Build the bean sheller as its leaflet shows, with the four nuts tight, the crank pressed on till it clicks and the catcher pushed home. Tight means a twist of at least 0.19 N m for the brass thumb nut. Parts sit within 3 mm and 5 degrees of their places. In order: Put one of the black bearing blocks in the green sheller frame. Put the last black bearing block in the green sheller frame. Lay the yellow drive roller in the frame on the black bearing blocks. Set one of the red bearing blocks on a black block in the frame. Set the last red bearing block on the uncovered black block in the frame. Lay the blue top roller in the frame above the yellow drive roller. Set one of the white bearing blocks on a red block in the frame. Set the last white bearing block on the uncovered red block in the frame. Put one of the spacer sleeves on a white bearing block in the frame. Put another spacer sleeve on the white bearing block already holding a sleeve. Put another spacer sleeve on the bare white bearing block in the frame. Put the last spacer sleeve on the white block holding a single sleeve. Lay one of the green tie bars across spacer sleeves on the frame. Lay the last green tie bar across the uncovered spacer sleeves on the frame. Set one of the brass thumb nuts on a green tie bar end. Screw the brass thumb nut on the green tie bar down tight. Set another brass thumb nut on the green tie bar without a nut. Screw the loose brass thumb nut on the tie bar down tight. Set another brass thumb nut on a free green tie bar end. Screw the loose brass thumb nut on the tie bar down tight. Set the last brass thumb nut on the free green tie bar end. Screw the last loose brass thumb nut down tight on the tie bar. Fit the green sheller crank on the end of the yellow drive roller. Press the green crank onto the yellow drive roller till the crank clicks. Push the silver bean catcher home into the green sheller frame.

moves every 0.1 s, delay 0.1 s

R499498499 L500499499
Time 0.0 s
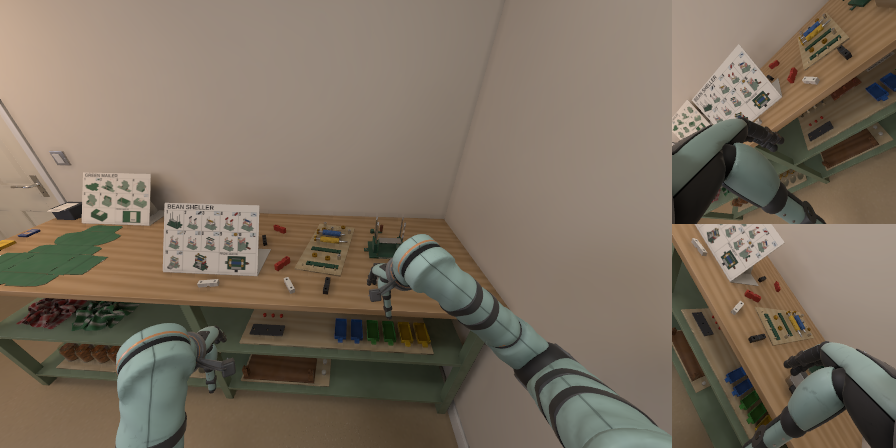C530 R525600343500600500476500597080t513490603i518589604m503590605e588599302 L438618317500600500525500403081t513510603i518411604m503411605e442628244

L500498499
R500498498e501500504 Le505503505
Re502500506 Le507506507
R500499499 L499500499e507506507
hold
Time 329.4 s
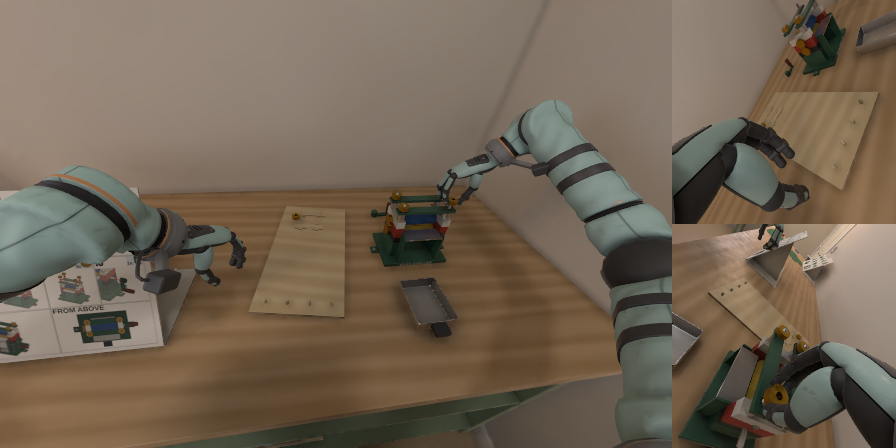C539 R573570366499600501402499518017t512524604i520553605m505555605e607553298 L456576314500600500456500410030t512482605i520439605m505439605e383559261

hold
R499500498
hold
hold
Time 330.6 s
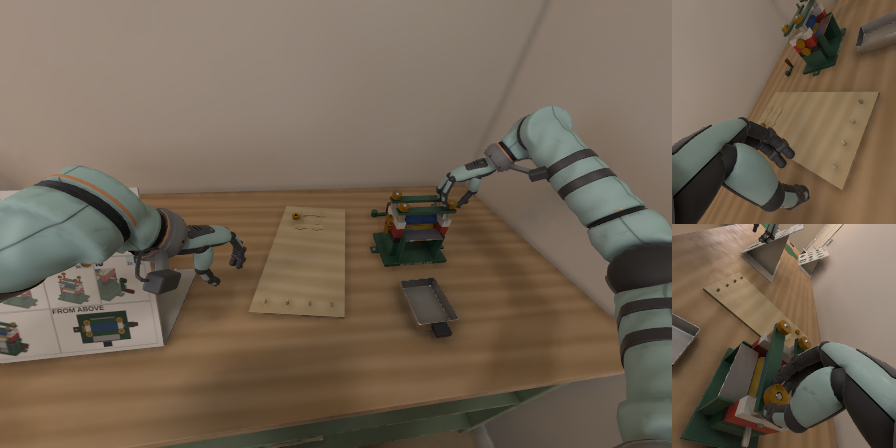C539 R573572366499600501405499531017t512524604i520553605m505555605e611554294 L456576313500600500456500410030t512482605i520439605m505439605e384559260

R501498498500554500500t501514496i498492497m500490495
R500498498500554500500
R500498498500555500500
R501498498501555501500
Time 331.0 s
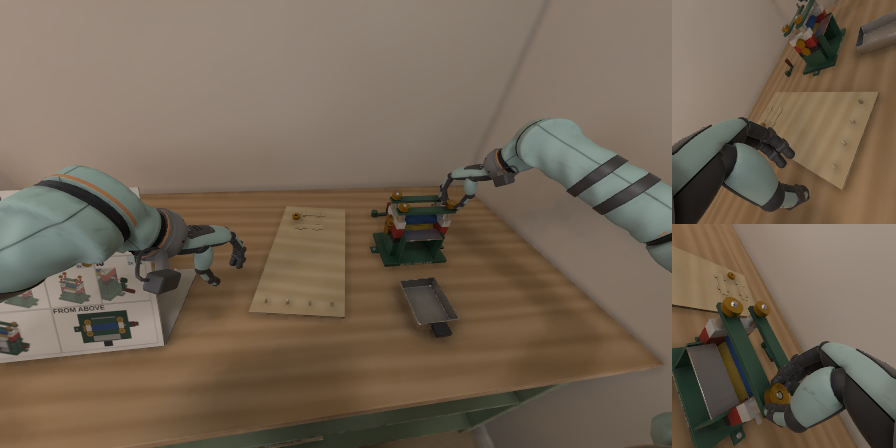C539 R573572366500600500456500590017t512525604i520554605m506556605e619546284 L456576314500600500456500410030t512482605i520439605m505439605e384559261

R501498498501551500500
R501497498501532500500
hold
hold
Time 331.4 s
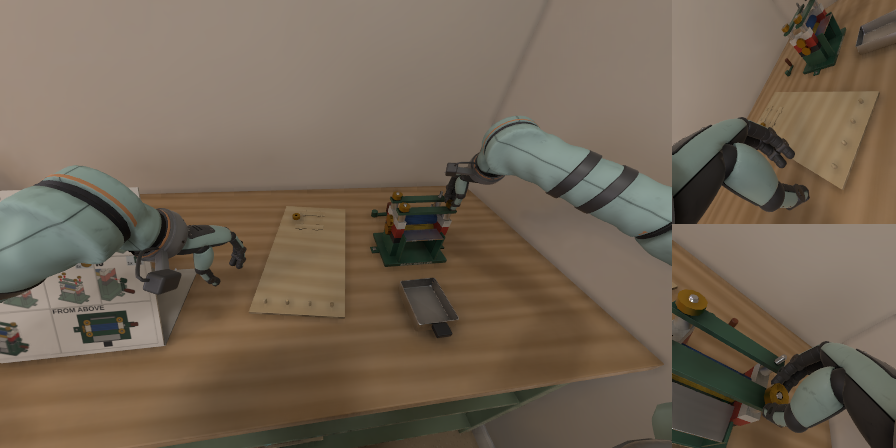C539 R573572366499600500523500597018t512524604i520554605m506555605e617543286 L456576314500600500456500410030t512482605i520439605m505439605e384559260

hold
Rt500507498i499495499m499495498
Rt499500500i500499500m500499500
Rt500499500i500501500m500501500
Rt500498500i500501500m500501500
Rt500498500i500502500m500502500
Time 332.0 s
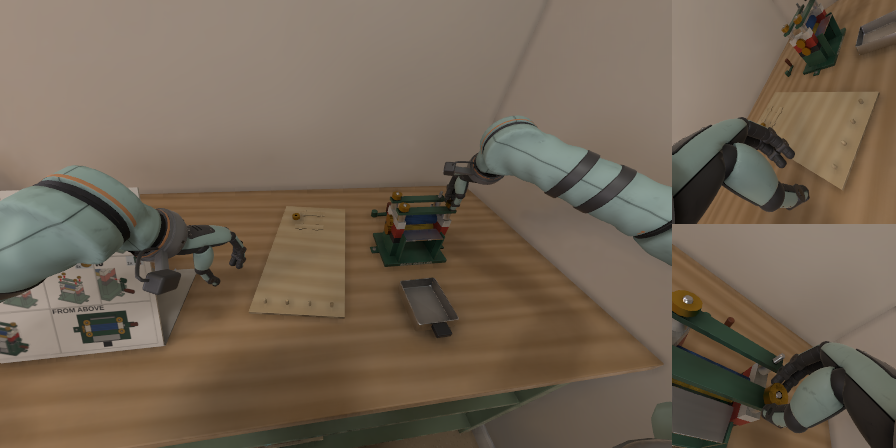C539 R573572366499600501524499597020t512523604i520555605m506557605e617543287 L456576313500600500456500410030t512482605i520439605m505439605e384559260

Rt500497500i499502500m500502500
R500498499500501500500t500492500i499509500m500509500
Rt500486500i499516499m500513500
Rt500484500i500517499m499514500
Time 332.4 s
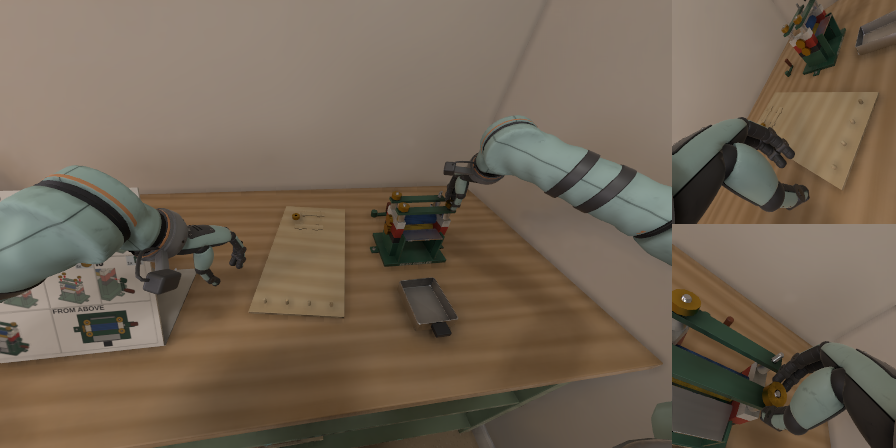C539 R574572366499600501525500597028t512520604i520560606m506560605e616543287 L456576314500600500456500410030t512482605i520439605m505439605e383559261

Ri500510500
hold
hold
hold
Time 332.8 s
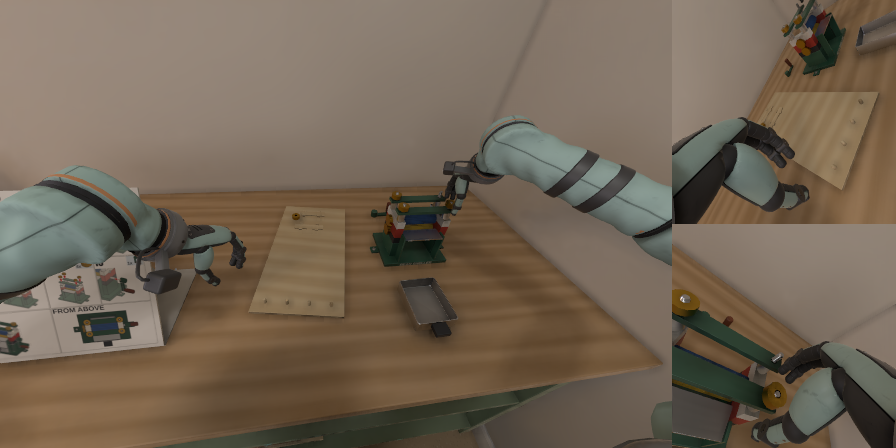C539 R574572366499600501525500597058t512504604i520575605m505574605e616543287 L456576314500600500456500410030t512482605i520439605m505439605e383559261

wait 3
R500498498500490500500
R499498498500472500500
R500498498500460499500
R501498499501456500500e504511496
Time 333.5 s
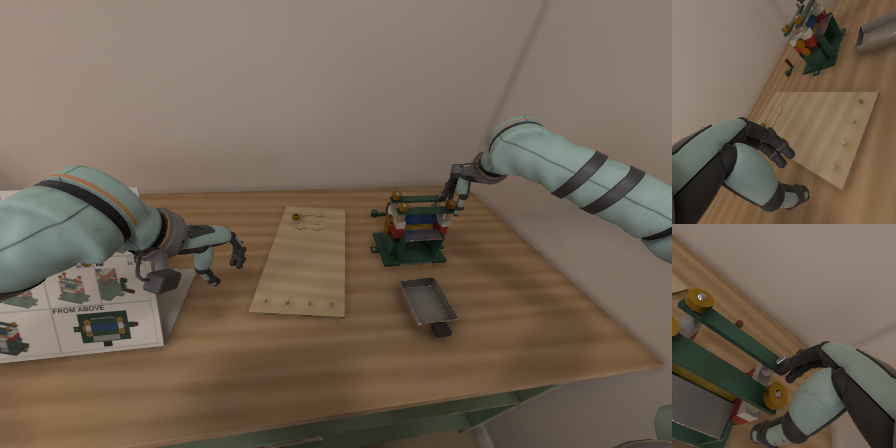C539 R573572366500600500505500600058t512504604i520575606m505574605e618543285 L456576314500600500456500410030t512482605i520439605m505439605e384559261

R501498499501455500500
R500499499501455500500
R498498500502465501500
R497497501504483503500
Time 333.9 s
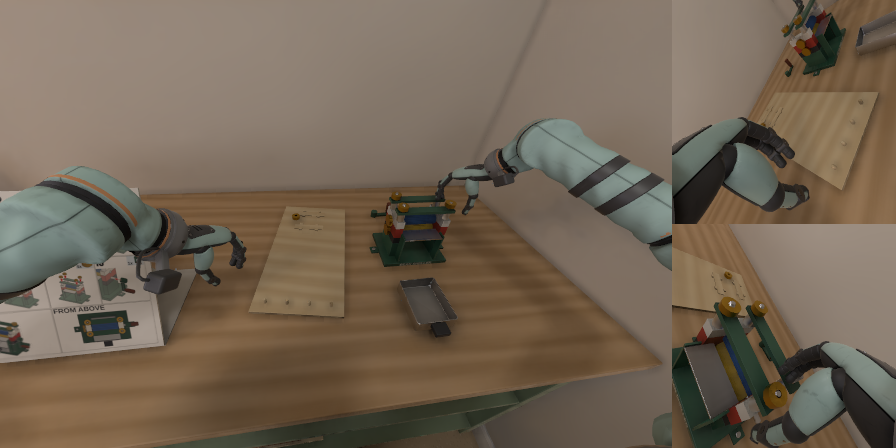C539 R574572366499600501442499582058t512504604i520575606m505574605e619548284 L456576314500600500456500410030t512482605i520439605m505439605e383559261

R496497502505496504500
R496497501505500504500
R496497501506501504500
R496498502506501505500
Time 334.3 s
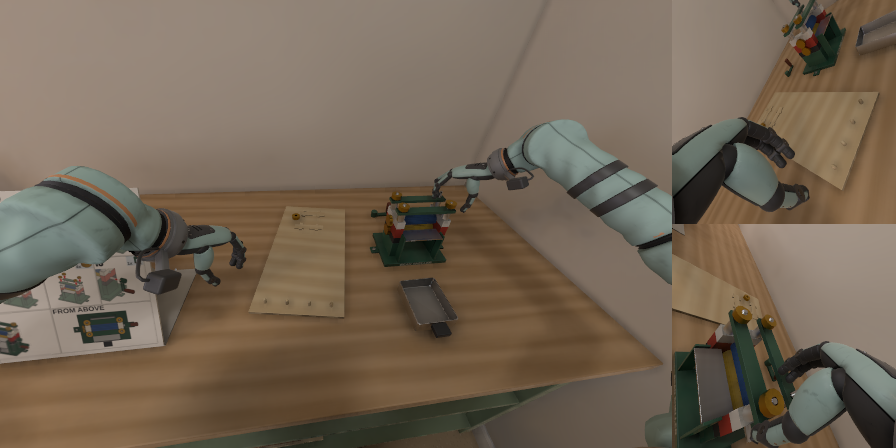C539 R572571368493600507431490572058t512504604i520575606m505574605e619551285 L456576314500600500456500410030t512482605i520439605m505439605e383559261

R492498502504500504500
R486498501
R482498502
R483498505t501502500
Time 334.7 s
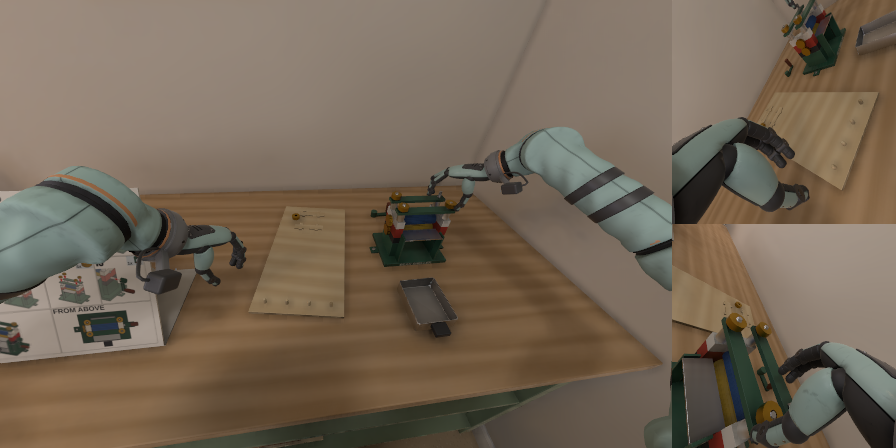C539 R568571369488599513432483571060t512502604i520575606m505574605e619553285 L456576314500600500456500410030t512482605i520439605m505439605e383559261

R487498509
R493498513t499506501
R500499513t497507501
R508499511t495506501
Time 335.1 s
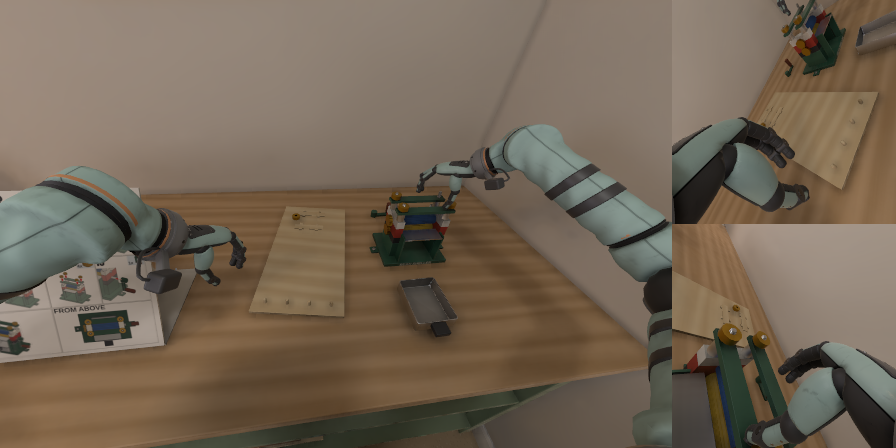C539 R563571373488599512432483571061t517501604i520575606m505574605e615555290 L456576314500600500456500410030t512482605i520439605m505439605e384559261

R513499507t493503500
R516499501t493500499
R516499494t494497499
R513499488t496493499
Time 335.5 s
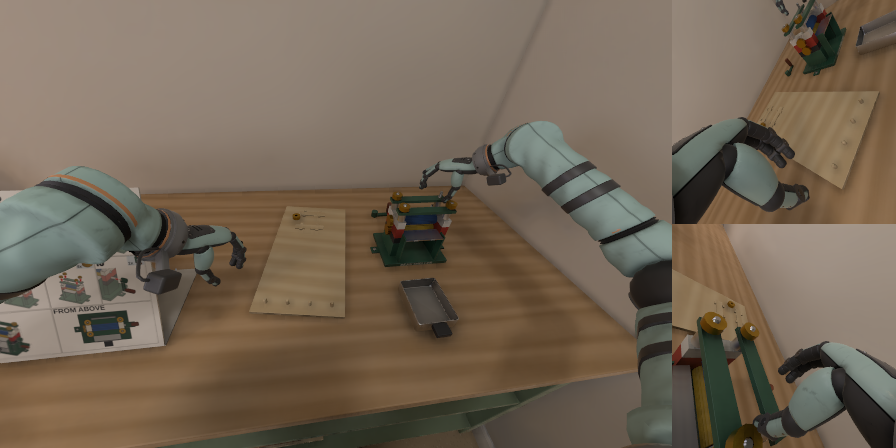C539 R567571376488598513432483571050t513512605i520575606m505574605e614555291 L456577314500600500456500410030t512482605i520439605m505439605e384559261

R506499484t498490499
R499499483t501489500
R492498486t504490500
R487498490t508494500
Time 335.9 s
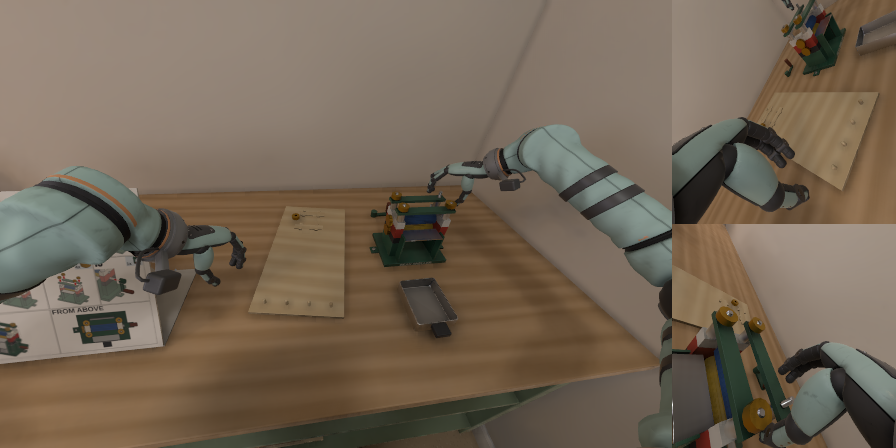C539 R570571371488598513432483571057t505505603i520575606m505574605e618554286 L456576314500600500456500410030t512482605i520439605m505439605e383559261

R485498497t510498501
R484498504t509502501
R488499509t506505501
R495499513t502507501
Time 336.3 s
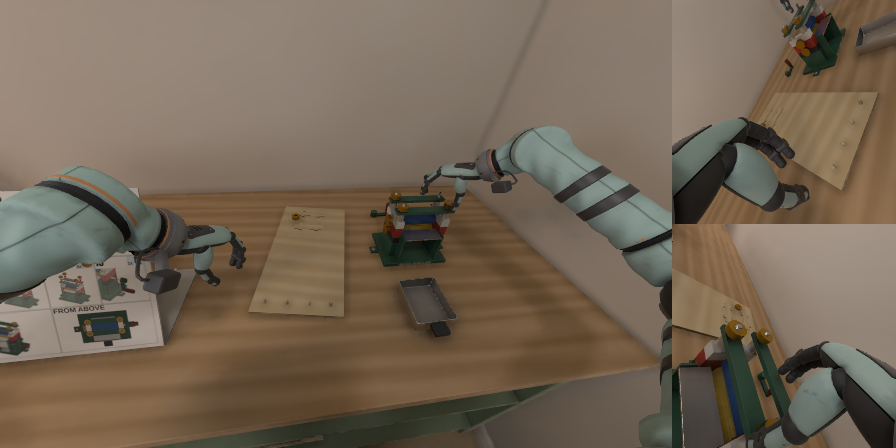C539 R564571371488599513432483571066t514496604i520575606m505574605e617554288 L456576314500600500456500410030t512482605i520439605m505439605e383559261

R502499513t500506500
R508499510t496506500
R513499505t493504500
R516499499t492501500
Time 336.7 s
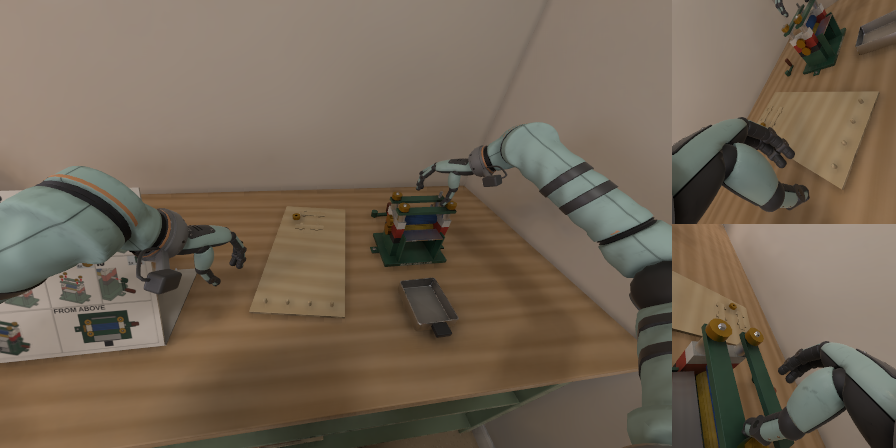C539 R565571376488599513432483571057t521505604i520575606m505574605e614556291 L456576314500600500456500410030t512482605i520439605m505439605e384559261

R516500493t491497500
R513500488t491491500
R507500484t495486500
R500499482t500483500
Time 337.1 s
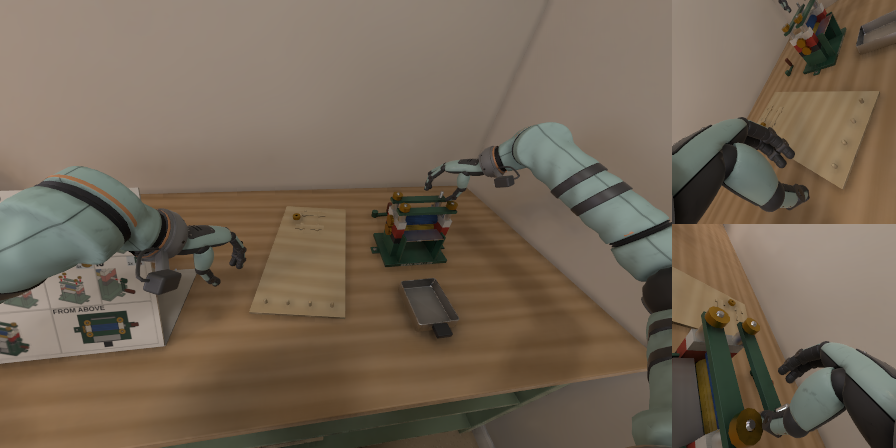C539 R570571374488598513432483571045t509517604i520575606m505574605e616555288 L456577313500600500456500410030t512482605i520439605m505439605e384559260

R492499485t504485499
R485498490t507490500
R484498498t507496500
R486499506t506500500
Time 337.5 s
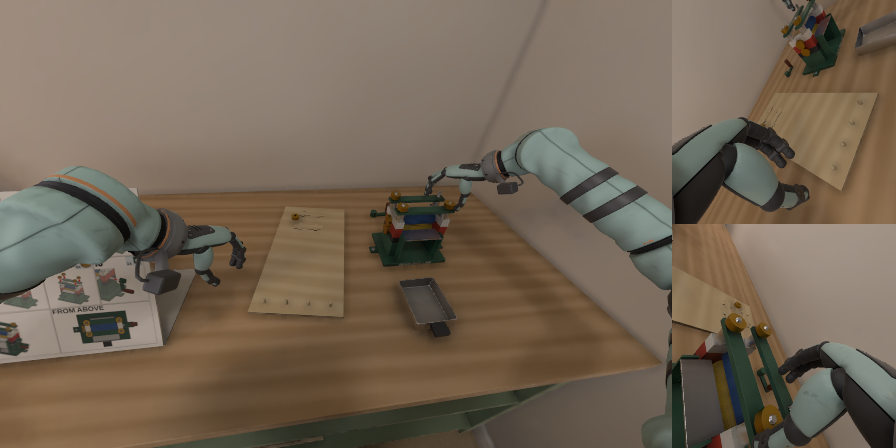C539 R567571370488598513432483571065t508497603i520575606m505574605e618554285 L456576314500600500456500410030t512482605i520439605m505439605e383559261

R491499511t504503500
R497499513t501505501
R503498512t497506501
R509499510t494507501
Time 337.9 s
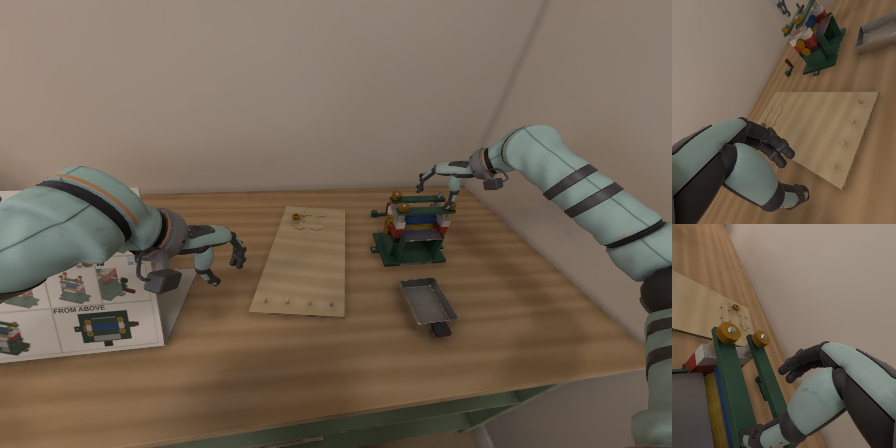C539 R563571374488599512432483571065t519497604i520575606m505574605e615555290 L456576314500600500456500410030t512482605i520439605m505439605e384559261

R514499505t492506500
R517500499t490502500
R518500496t489497499
R516500497t489491499
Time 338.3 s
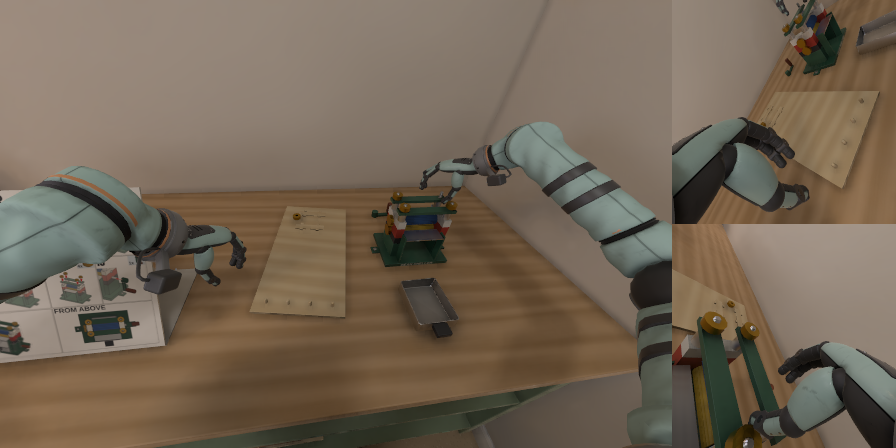C539 R568571376488599513432483572049t518513604i520575606m505574605e615555291 L456577314500600500456500410030t512482605i520439605m505439605e384559261

R511499497t493488499
R504498498t499493500
Rt504498501
hold
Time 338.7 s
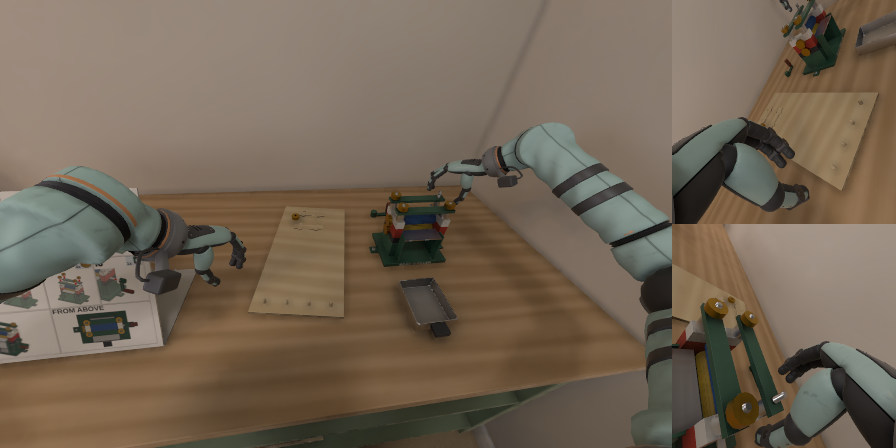C539 R572572376488598513432483571058t508503604i520575606m505574605e615555289 L456576314500600500456500410030t512482605i520439605m505439605e383559261

hold
Rt502501500
hold
R497498496
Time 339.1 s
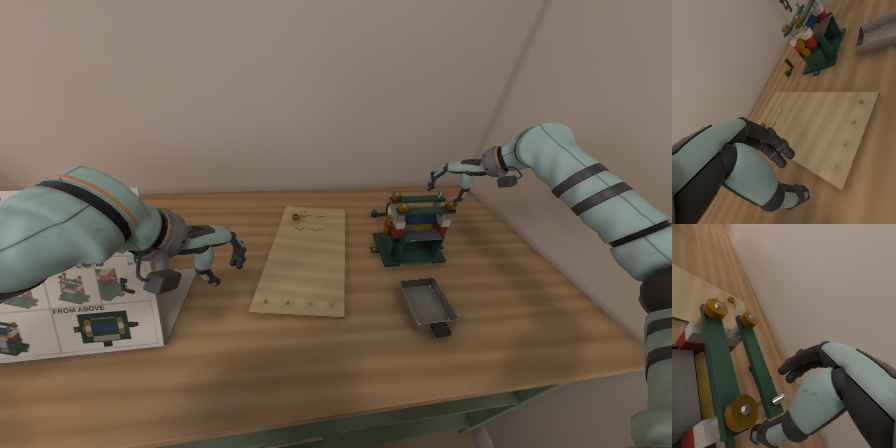C539 R572571376488599513432483571058t512504605i520575606m505574605e615555289 L456576314500600500456500410030t512482605i520439605m505439605e383559261

R495499493
R496499489
R498498485
R494498485
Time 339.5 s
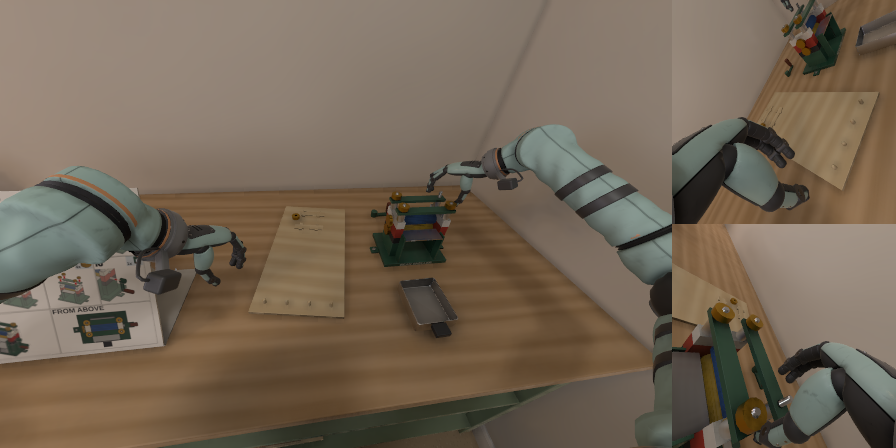C539 R570572373489599513432483571057t509505604i520575606m505574605e616555287 L456576314500600500456500410030t512482605i520439605m505439605e383559260

R489498487t506499501
R485498492t507501501
R484498499t508504501
R486499506t506507501
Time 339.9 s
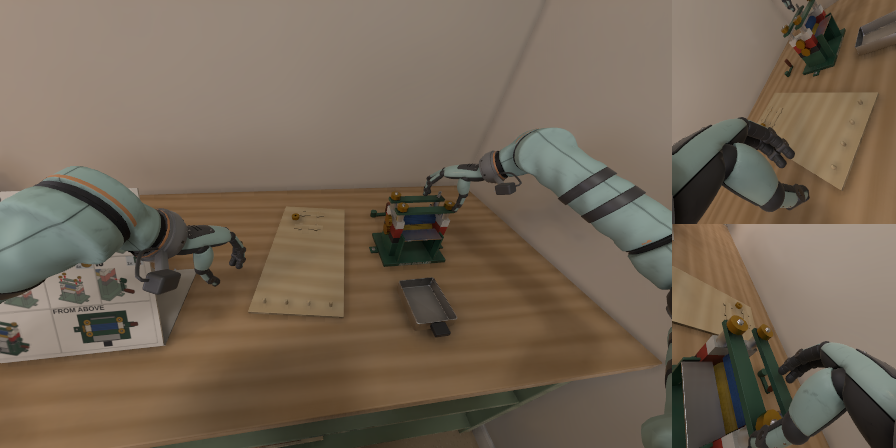C539 R566572370489598513432483571064t512498604i520575606m505574605e618554286 L455576314500600500456500410030t512482605i520439605m505439605e383559261

R490499511t502507500
R497499513t500505500
R503498512t497502500
R509498508t495500500
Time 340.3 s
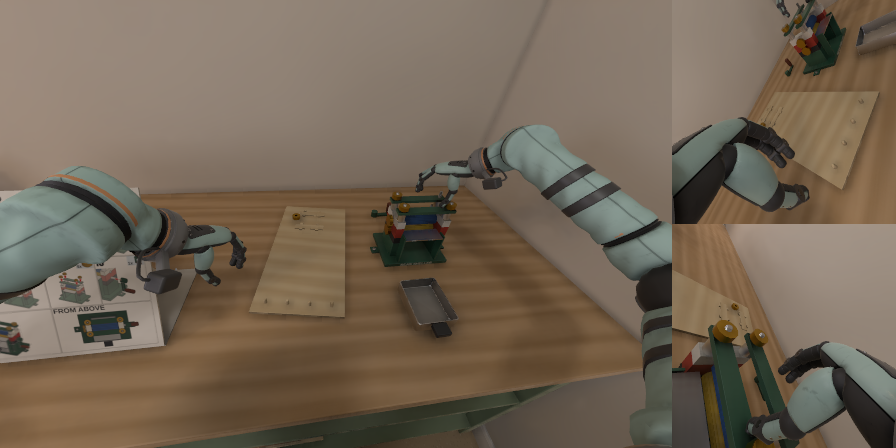C539 R564572375488599512432483571056t519506605i520575606m505574605e615555290 L456577314500600500456500410030t512482605i520439605m505439605e384559261

R513499504t493498500
R515499497t492496500
R515499492t493493499
R511499486t495489499
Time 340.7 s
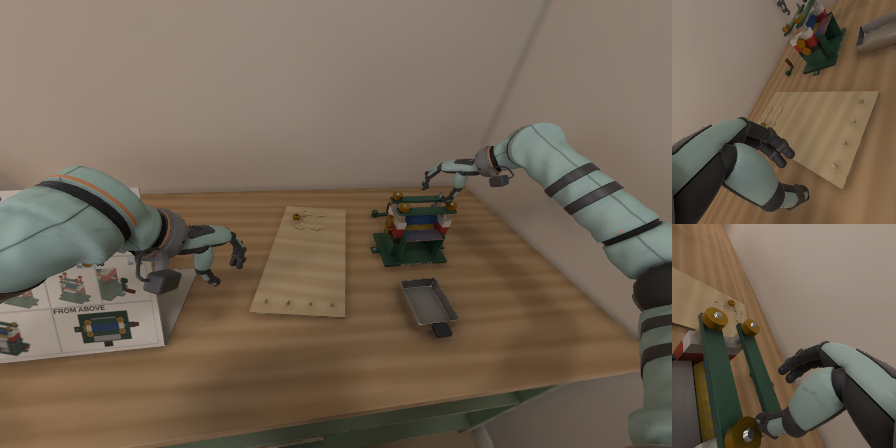C539 R569571376488599513432483571049t512513605i520575606m505574605e615555290 L456577314500600500456500410030t512482605i520439605m505439605e384559260

R505499483t499487499
R497499483t503487500
R490498486t505492500
R485498493t505496500
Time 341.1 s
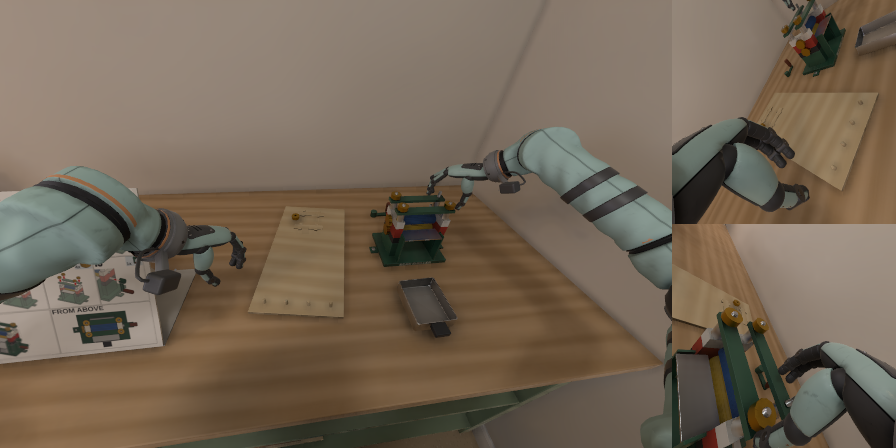C539 R569572370488598513432483571062t509500604i520575606m505574605e618554285 L456576314500600500456500410030t512482605i520439605m505439605e383559261

R485498500t504502500
R487499506t502505501
R491499510t501507501
R497499512t499507501
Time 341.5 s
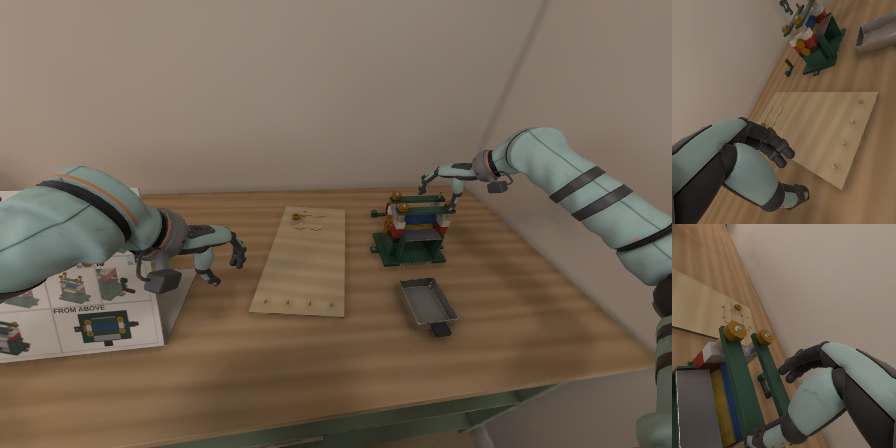C539 R564572372488599513432483571064t516498604i520575606m505574605e617554287 L456576314500600500456500410030t512482605i520439605m505439605e384559261

R503499513t496508500
R511499513t493506500
R518499510t491503500
R522500499t492499500
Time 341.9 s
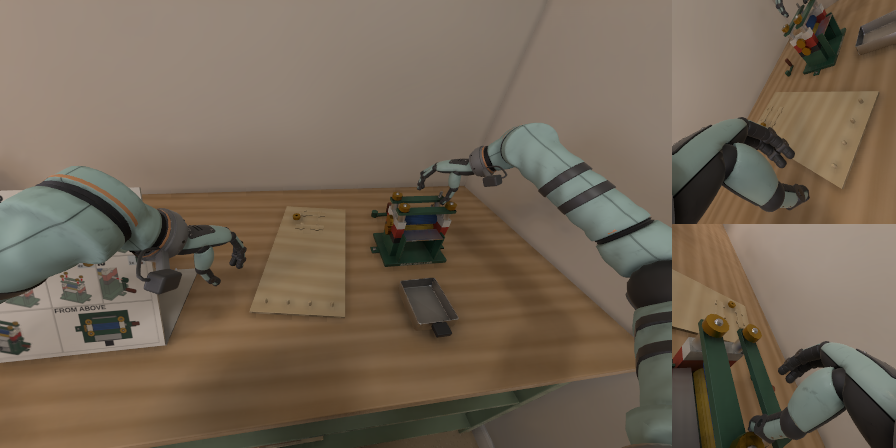C539 R566572377488599512432483571053t516509605i520575606m505574605e614556292 L456577314500600500456500410030t512482605i520439605m505439605e384559261

R519499486t496497500
R508496477t501497500
R498497475t502497500
R495498484
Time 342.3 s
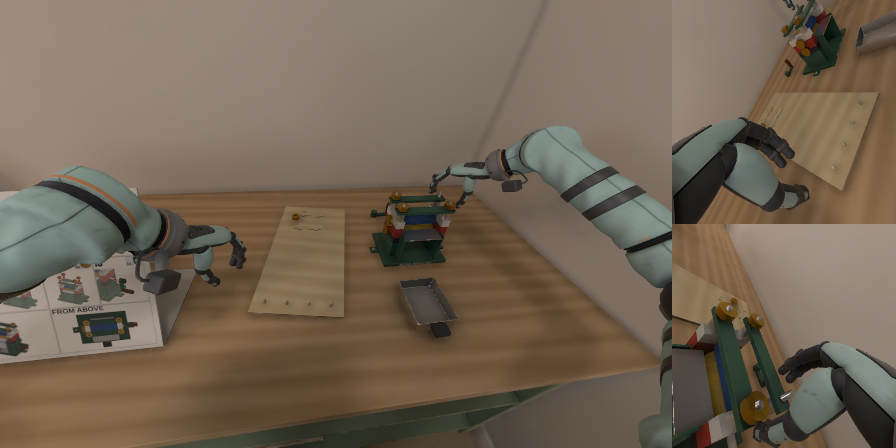C539 R572572371488598513432482571056t511506605i520575606m505574605e617554286 L456576314500600500456500410030t512482605i520439605m505439605e383559261

hold
Rt501499500
R499499499
Rt500501500i500498500m500497500
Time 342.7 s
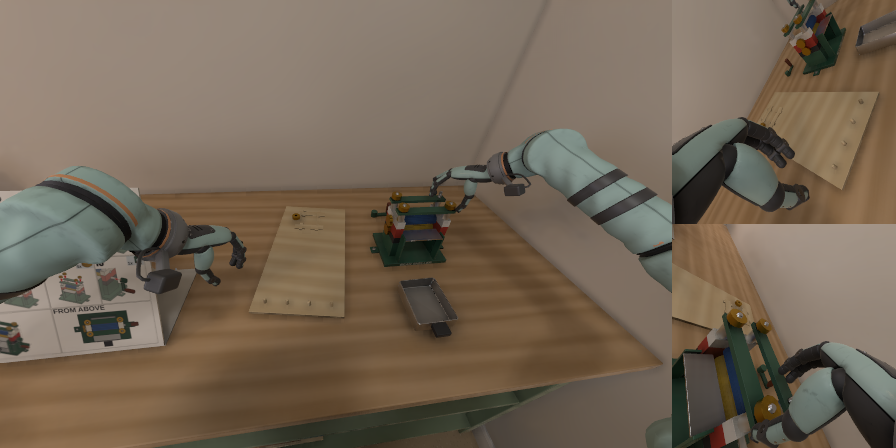C539 R571572369488599513432483571058t512504605i520575606m505574605e620553283 L456577314500600500456500410030t512482605i520439605m505439605e384559261

R501498496498500498500t500507500i500493500m500492500
R502499496496500496500t500510500i500489500m500489500
R502500496495500495500t500510500i500490500m500495500
R502500496494500494500t500503500i500496500m500496500
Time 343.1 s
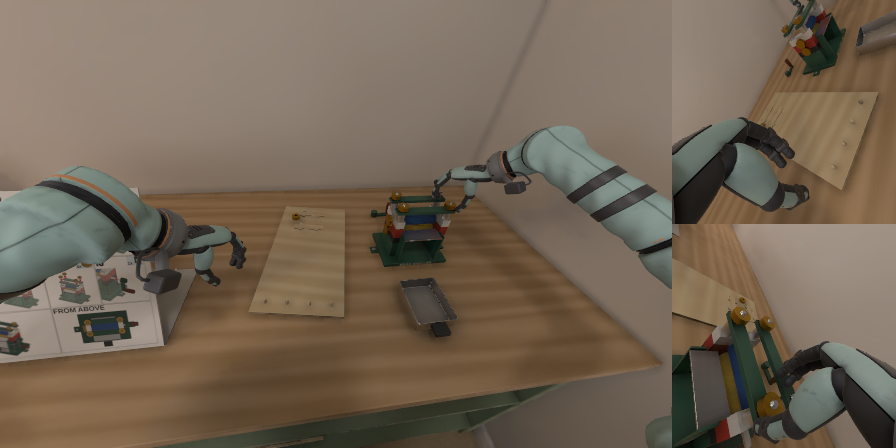C539 R572572368492599509431488572043t513511605i520567606m505566605e619552284 L456576314500600500456500410030t512482605i520439605m505439605e383559261

R502499496494500494500t500503500i500498500m500498500
R502499495495497495500t500501499i500498499m500497499
R501499496498483497500t501507499i500495499m500495499
R500498498500467499500t500501500i500499500m500499500
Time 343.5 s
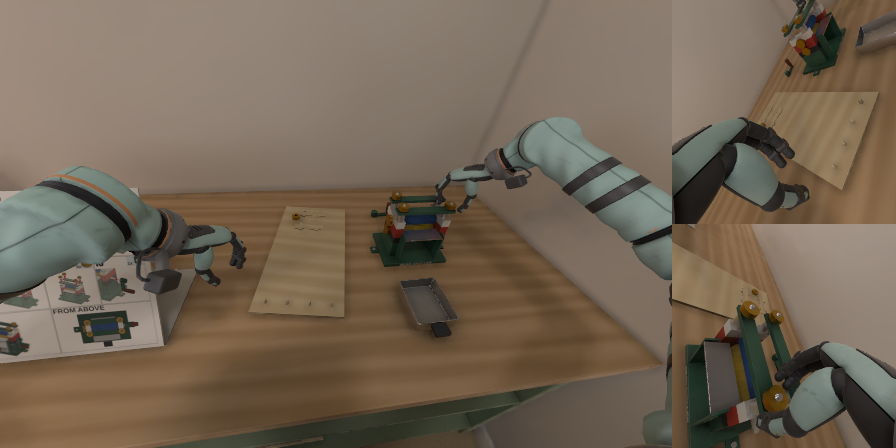C539 R573573366500600501427499568035t513515604i520563605m505563605e617550286 L456576314500600500456500410030t512482605i520439605m505439605e384559261

R500498499500460500500
R499499499500462500500
R498499499500476499500m500501500
Rm500501500
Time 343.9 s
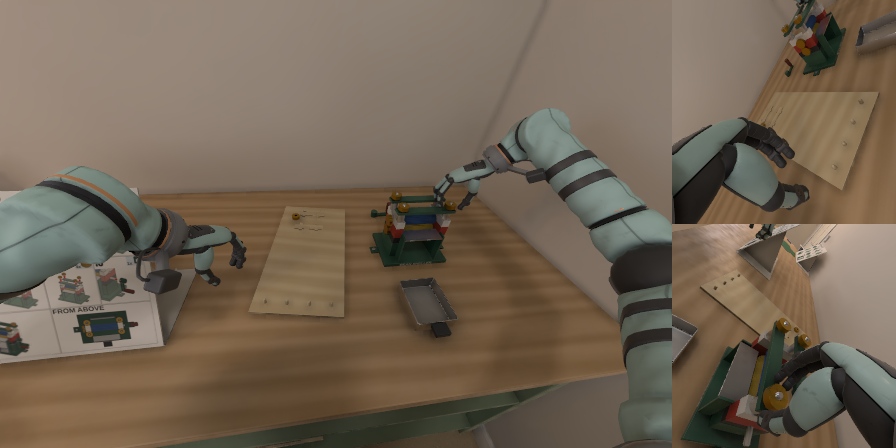C539 R573573366499600501402499521034t513516605i520562605m505562605e609553296 L456576314500600500456500410030t512482605i520439605m505439605e383559261

R500497497
R500497497500500500500
hold
hold
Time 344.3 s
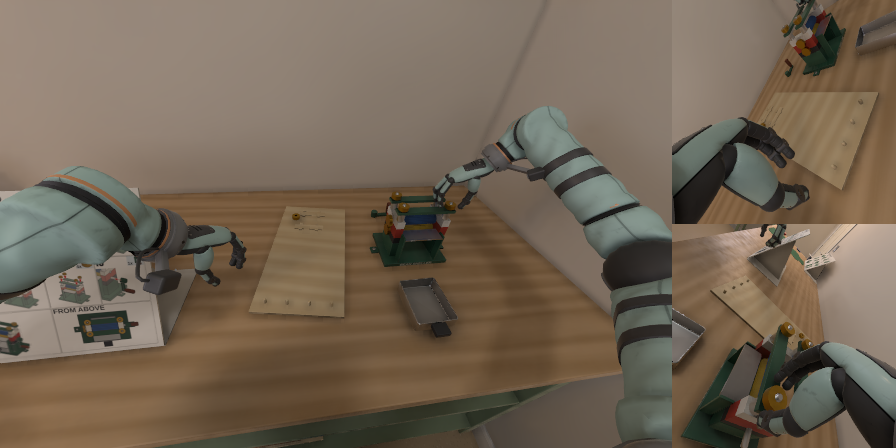C539 R573573366500600501401499517034t513516605i520562605m505563605e607553298 L456576314500600500456500410030t512482605i520439605m505439605e383559261

hold
hold
R500498498t500506500i500495500m500495500
hold
Ri500495500m500495500
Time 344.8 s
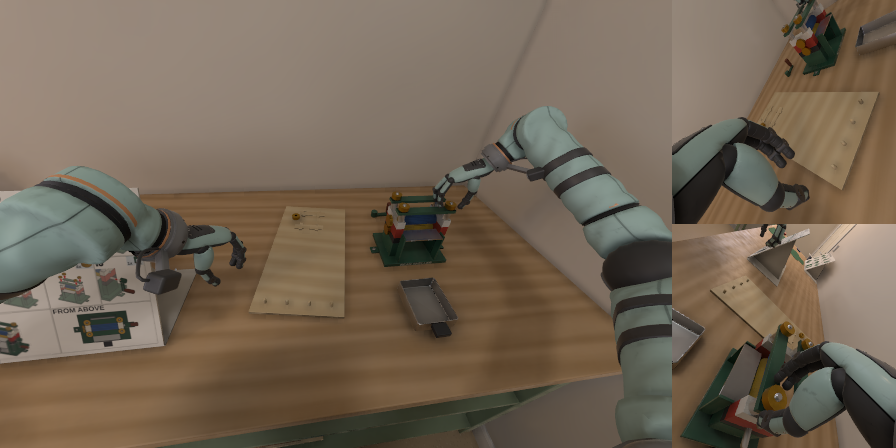C539 R573573366500600500402500517033t513517605i520562605m505562605e607553297 L456576314500600500456500410030t512482605i520439605m505439605e383559261

Rt500505500i500495500m500495500
Rt500500499i500495500m500495500
Ri500495500m500495500
Rt500501500i500499500m500499500
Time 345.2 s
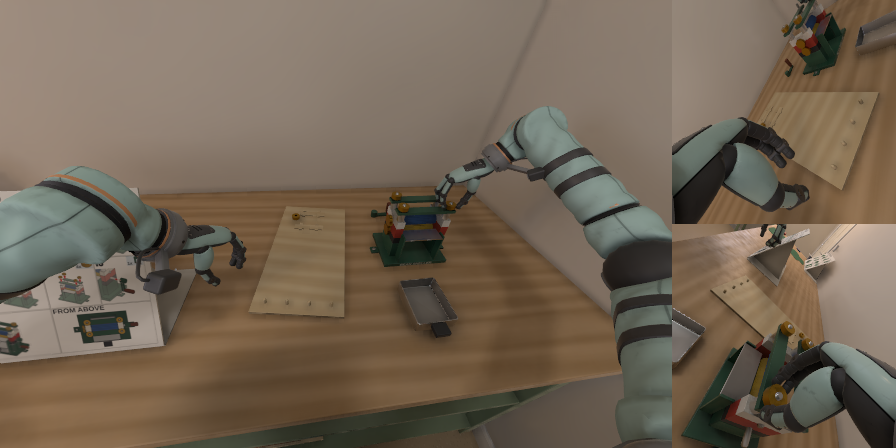C539 R573573366500600500402500517021t513521605i520555606m505556605e607553297 L456576314500600500456500410030t512482605i520439605m505439605e383559261

Rt501514497i500495498m500495498
Rt502527491i499489496m500490495
Rt504534485i498484494m499486493
R499498499500511500500
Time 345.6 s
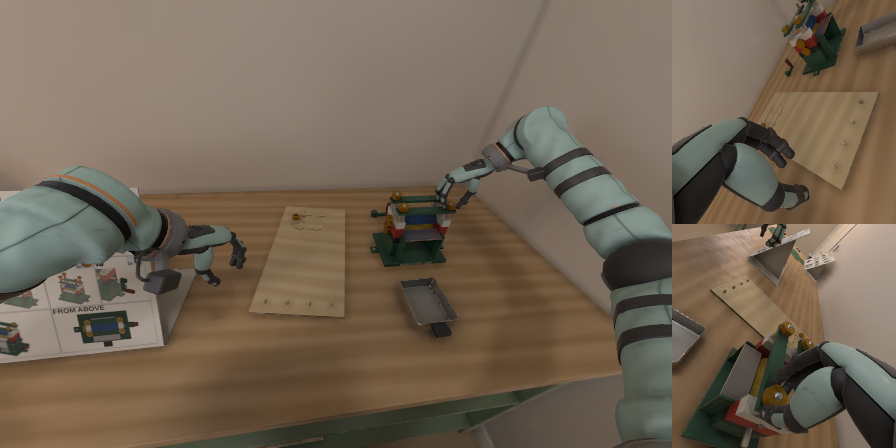C539 R573573366500600500402500517018t513523604i520553605m505554605e607553297 L456576314500600500456500410030t512482605i520439605m505439605e383559261

R499498498500530500500i497484494m499485493
R499498498500543500500
R500498500500548500500t502530486
R500498500501548500500
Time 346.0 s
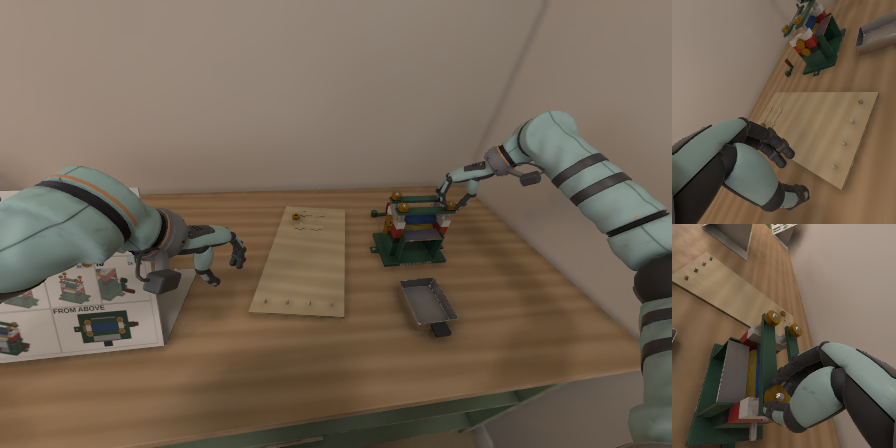C539 R573573366500600500415500553015t514525604i520552605m505554605e614552290 L456576314500600500456500410030t512482605i520439605m505439605e383559261

R500498500501548500500
R501498500501538500500
R501498500501519500500t507530486m499483492
R502498500
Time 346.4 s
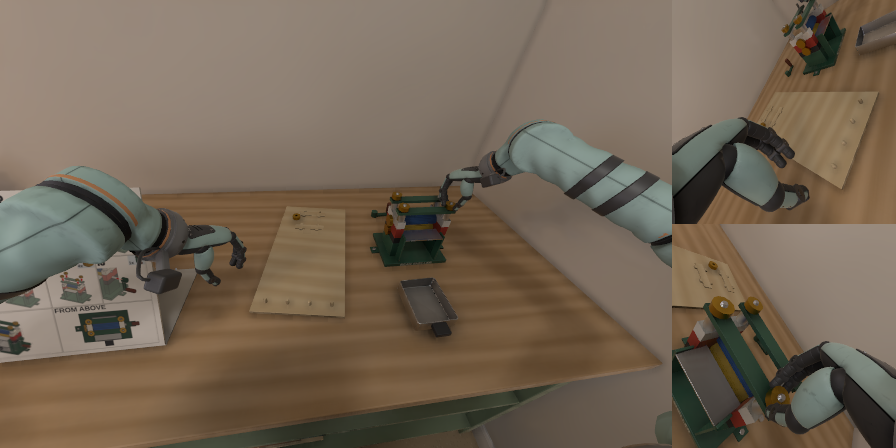C539 R573573366501600500465500594015t509525604i520550605m505555605e620545284 L456576314500600500456500410030t512482605i520439605m505439605e384559261

hold
Rt510531486i498488495m499482491
R502498499t505516495i499494498m500490496
R500498498t499500500i499500500m501500500
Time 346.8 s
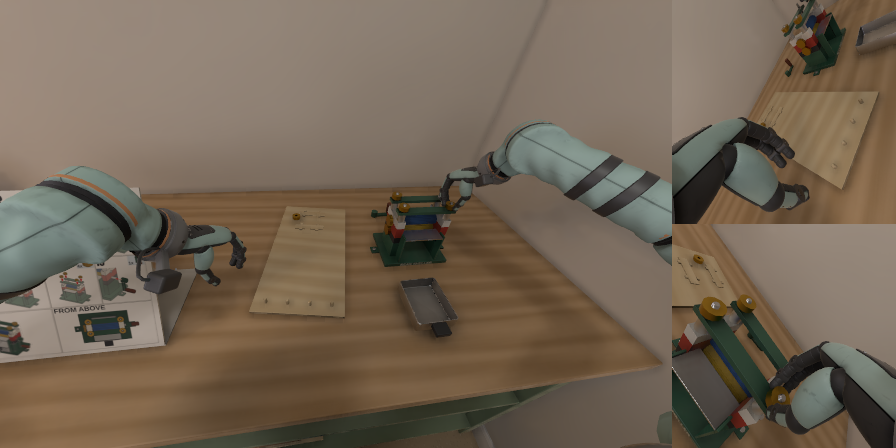C539 R573573366501600500469500595015t509525604i520550604m504555605e620544283 L456576314500600500456500410030t512482605i520439605m505439605e384559261

R499498498t499499500i499501500m501501500
Rt500499500i500502500m500501500
Rt501499500i500502500m500502500
Rt501498500i500502500m500502500
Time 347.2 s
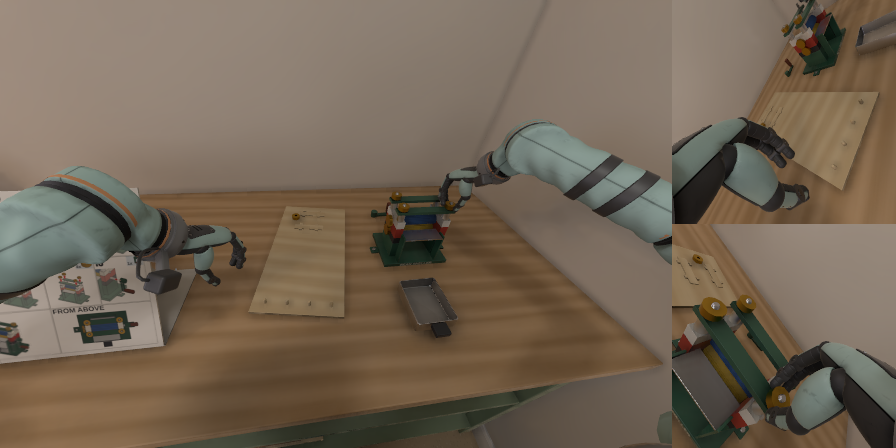C539 R572573366501600500469500595020t508523604i520552605m505558606e619544283 L456576314500600500456500410030t512482605i520439605m505439605e383559261

R501498499t502491500i500510500m500508500
R502498500t503493500i500510500
R502498500500489500500t503495500m500504499
R501499499500470500500m500499499
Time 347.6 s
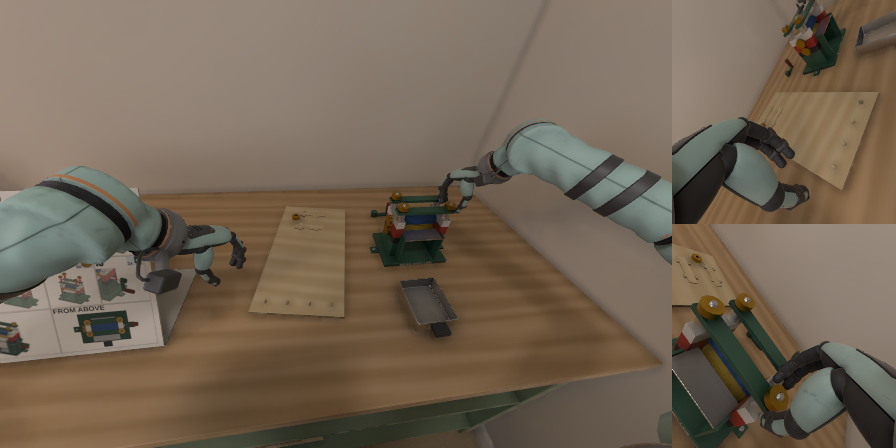C539 R573573366501600500467500595034t510516604i520561605m505565606e619544283 L456576314500600500456500410030t512482605i520439605m505439605e383559261

R500499499500457500500t502500501m500498500
R500498499500453500500
R500498499500452500500
R499499499500453500500
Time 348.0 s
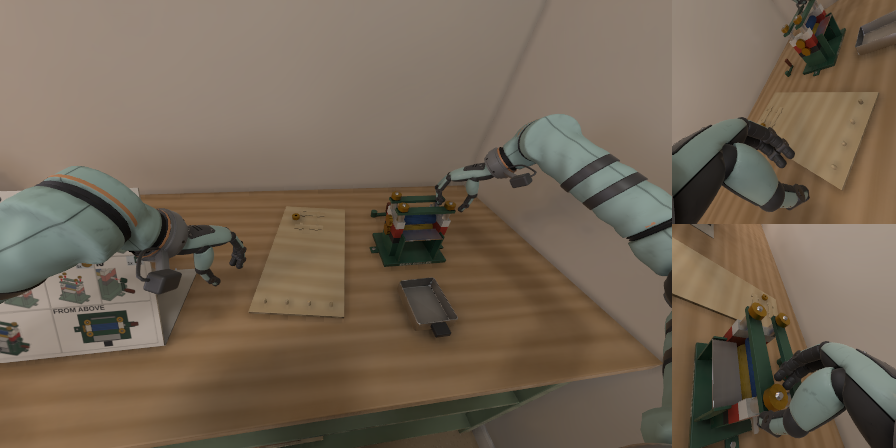C539 R573573366500600500418500557035t512515605i520563605m505563605e616550288 L456576314500600500456500410030t512482605i520439605m505439605e383559261

R498498499501463500500
R498498498501482499500
R499497498500496499500
hold
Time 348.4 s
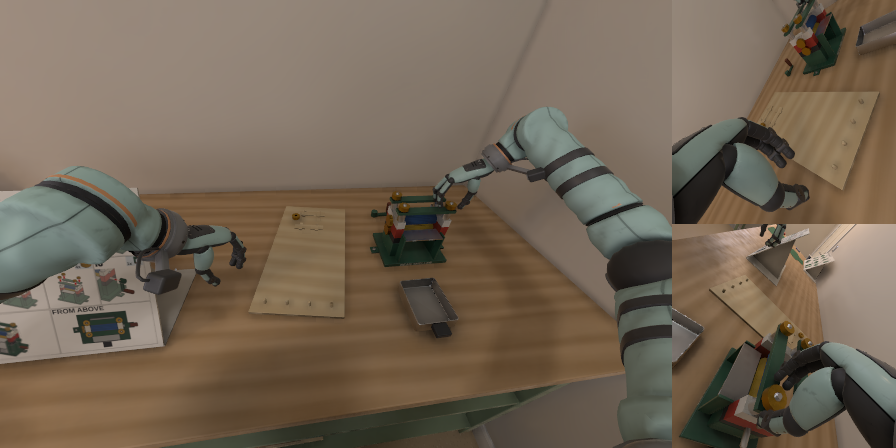C539 R573573366500600501402499517035t513516605i520563605m505563605e608552296 L456576314500600500456500410030t512482605i520439605m505439605e384559260

R500498498
Rt500506500i500496501m500495500
hold
Rt500506500i500495500m500495500
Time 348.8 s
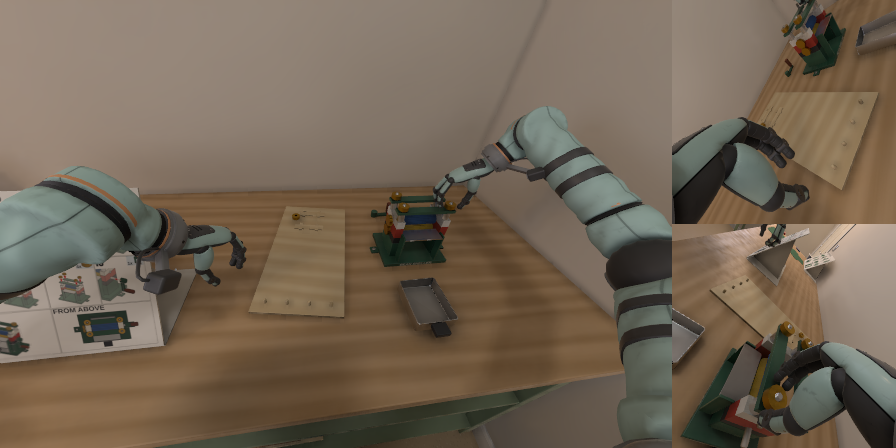C539 R573573366500600501402500518030t513518605i520562606m505561605e608552297 L456576314500600500456500410030t512482605i520439605m505439605e383559261

Rt500506500i500493500m500495500
Rt500501500i500493500m500495500
Ri500494500m500495500
Ri500493499m500495499
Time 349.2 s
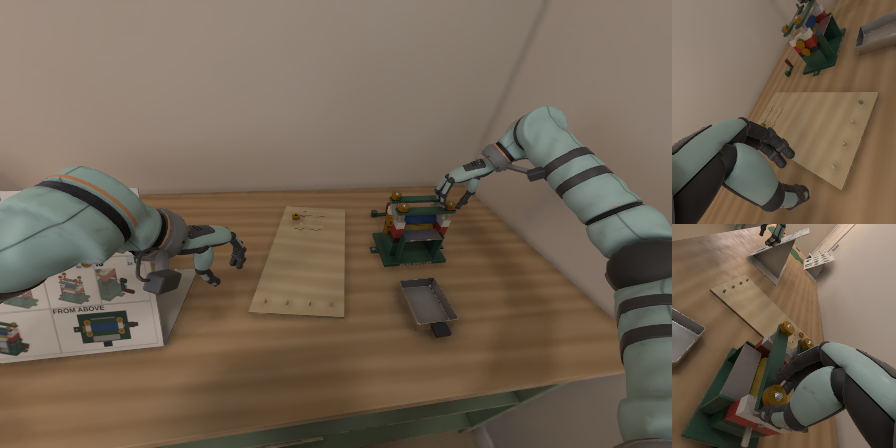C539 R573573366500600501402500518021t513521605i521554606m505555606e608552297 L456576314500600500456500410030t512482605i520439605m505439605e383559261

Rt501510498i499496499m500497499
Rt502523493i498491497m500492497
Rt504534486i497487495m500488494
R500498499500512500500t504535483i497484493m499486492
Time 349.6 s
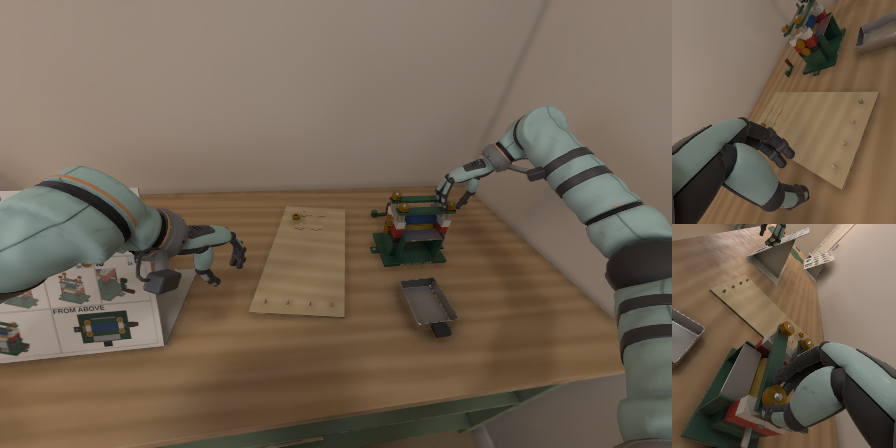C539 R573573366500600501402500518017t513523605i520552606m505553605e608552297 L456576314500600500456500410030t512482605i520439605m505439605e383559261

R499498499500533500500t503534484i497483493m499484492
R500498499500548500500
R500498500500553500500e521488474
R500498500501542500500t510532485i496485494m500482492
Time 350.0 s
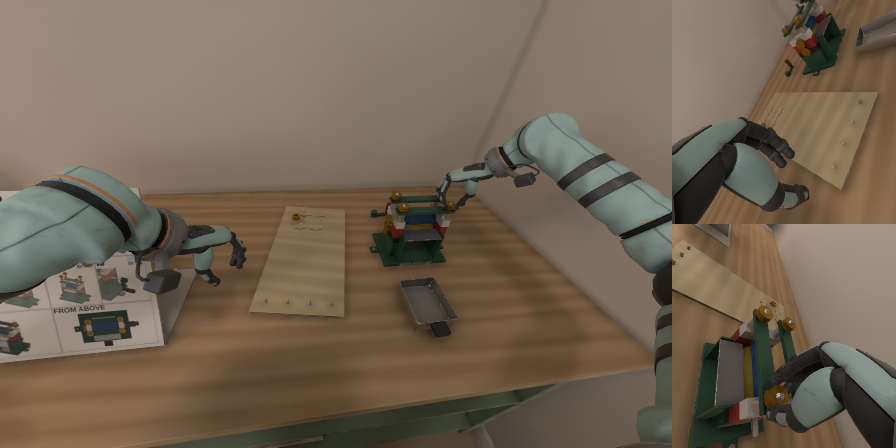C539 R573573367501600500424501564014t507526604i522550605m504555605e615551290 L456576314500600500456500410030t512482605i520439605m505439605e383559261

R500498500501520501500
R501498501501506501500t516532485m500481491
hold
Rt518533485
